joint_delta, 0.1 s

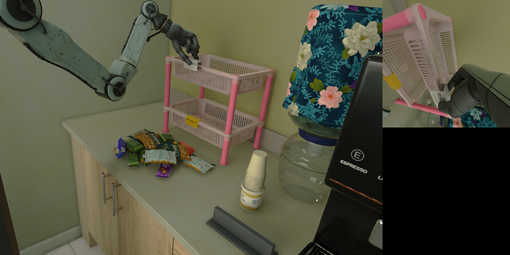R joints 1 43 106 -42 -104 -33, 691 -173 422, -12 -68 -72, 98 -18 1, 12, tips 20 34 149, 21 77 150, 8 54 76, -13 52 67. Torso joints 751. Base. Camera -292 -818 632, 77 49 -40, 56 -82 8

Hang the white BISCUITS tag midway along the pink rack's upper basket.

R500510472505516514488t501511497i502489497m500500500r500500500 B500500500
